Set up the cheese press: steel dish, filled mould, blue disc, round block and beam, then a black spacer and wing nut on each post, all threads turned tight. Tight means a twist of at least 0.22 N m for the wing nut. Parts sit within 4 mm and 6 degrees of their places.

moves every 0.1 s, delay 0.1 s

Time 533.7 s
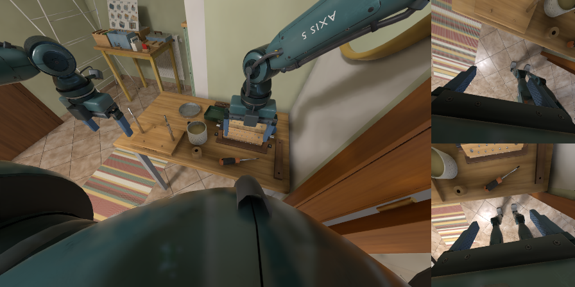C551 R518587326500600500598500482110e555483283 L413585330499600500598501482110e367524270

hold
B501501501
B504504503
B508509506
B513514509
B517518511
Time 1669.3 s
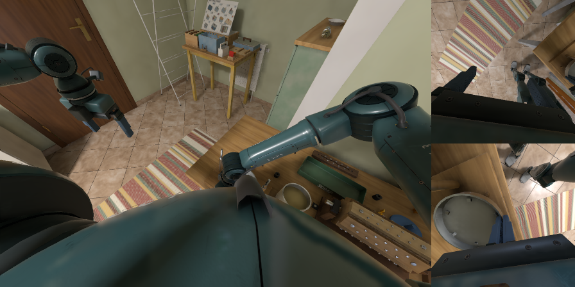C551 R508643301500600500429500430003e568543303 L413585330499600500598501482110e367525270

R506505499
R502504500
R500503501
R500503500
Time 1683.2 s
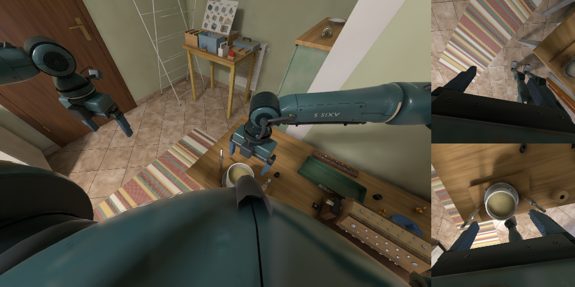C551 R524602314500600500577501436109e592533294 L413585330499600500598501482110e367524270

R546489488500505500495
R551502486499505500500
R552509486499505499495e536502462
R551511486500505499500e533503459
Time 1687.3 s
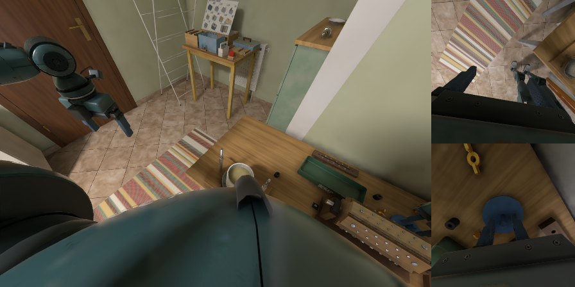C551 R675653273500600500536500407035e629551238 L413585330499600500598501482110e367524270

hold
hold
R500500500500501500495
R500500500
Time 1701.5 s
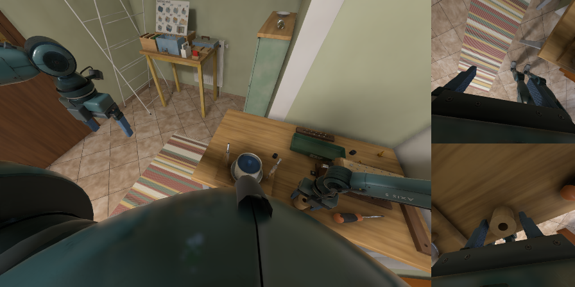C551 R584652296500600501580501440066e624549255 L413585330499600500598501482110e367524270

R500500500499500500495
hold
R500500500500500500495
hold
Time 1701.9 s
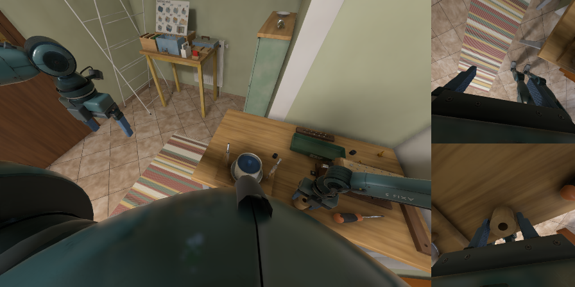C551 R584652296500600500580500440057e624549255 L413585330499600500598501482110e367524270

R500500500500500500495
hold
R500500500500500500495
hold
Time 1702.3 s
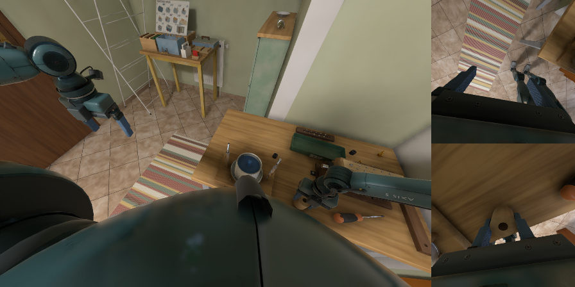C551 R584652296500600500580500440047e624549255 L413585330499600500598501482110e367524270

hold
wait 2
R500488500
R499474501
R495461502500499499500
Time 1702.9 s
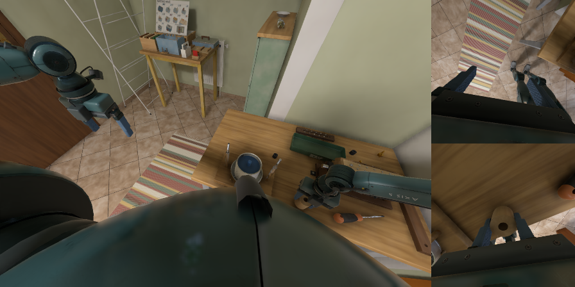C551 R584649296500600500580501440047e625548254 L413585330499600500598501482110e367524270

R488454503
R478455506500497500500
R468461508500496500500
R460470511499495500500e489489531
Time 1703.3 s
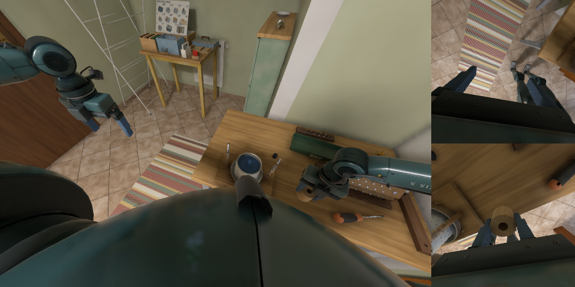C551 R577629298500600501582501443047e626542252 L413585330499600500598501482110e367524270

R455477512499494500500
R452480512500494500500
R452481512500494500500
R452482513500494500500
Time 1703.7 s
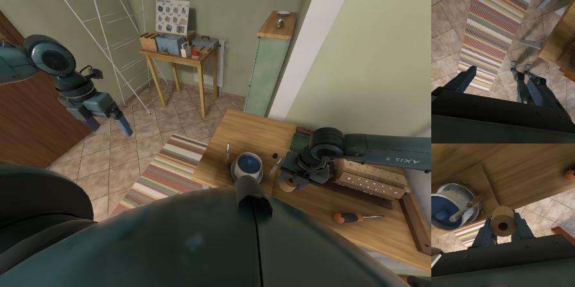C551 R557619303500600501587500451047e619538267 L413584330499600500598501482110e367524270

R452482513500494501500
R452482514500494501500e465490536
R455482518500494500500e464489533
R465484528500495500500
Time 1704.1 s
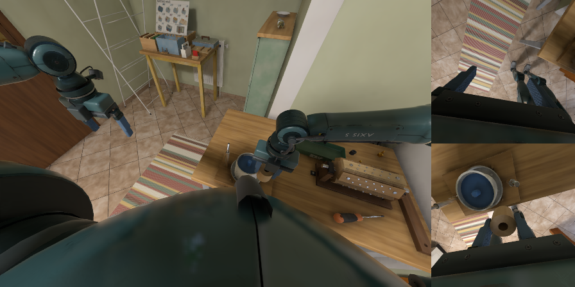C551 R535611309500600500591500459047e605536284 L413585330499600500598501482110e367525270

R478489537501496501500
R495502539501497501500
R508516534
R508522521
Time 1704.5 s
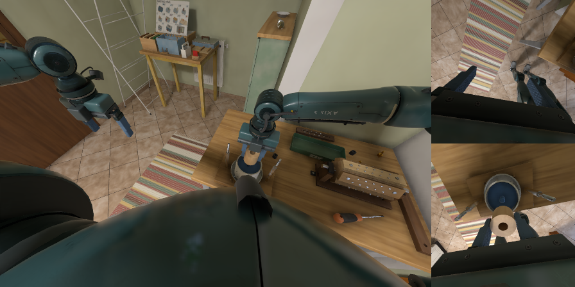C551 R529609324500600500593500464047e594535293 L413585330499600500598501482110e367524270

R504522507
R501514500
hold
hold
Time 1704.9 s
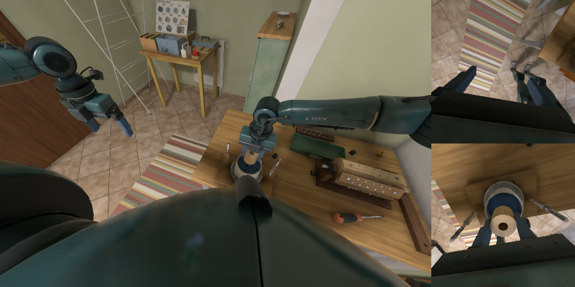C551 R530617328500600501593500464047e593540294 L413585330499600500598501482110e367525270

R500500500
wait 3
R501502499
R502504499
R501506500
R500507500
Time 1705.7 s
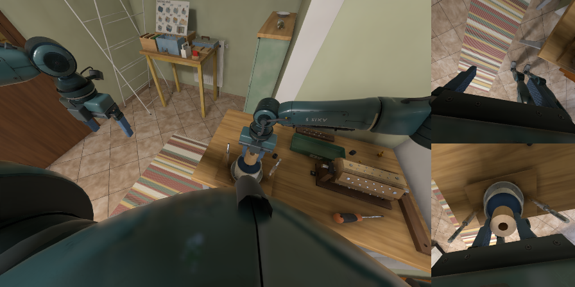C551 R531618328500600501593500464047e593540293 L413585330499600500598501482110e367524270

R500509500
R500511500
R500512500
R500512500
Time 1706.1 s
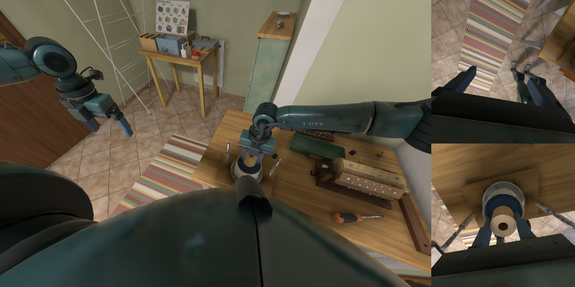C551 R531622328500600500593500464047e592543294 L413585330499600500598501482110e367524270

R500511500
R500510500
R500506500
hold
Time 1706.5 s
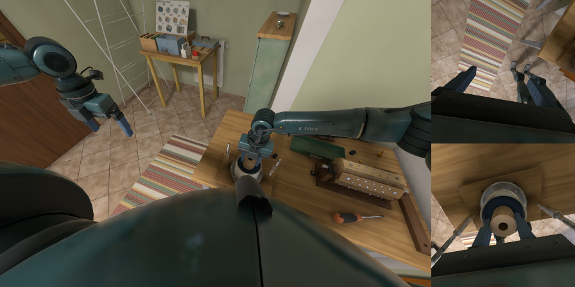C551 R531627328500600501593500464047e591545294 L413585330499600500598501482110e367524270

R500500500
hold
R500500500500500500519
hold
hold
